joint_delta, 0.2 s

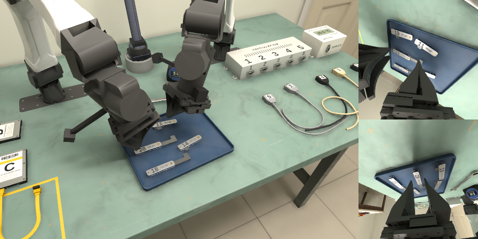R joints 22 15 105 50 66 -65, 376 -135 896, -1 44 -90, -100 0 1, 29. L joints 41 23 93 44 80 50, 336 -27 915, 13 -36 -92, -10 92 -37, 0. Camera 774 -198 1363, -64 30 -71, 41 91 1

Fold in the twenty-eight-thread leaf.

R500502500500500500499 L500501499500500500500
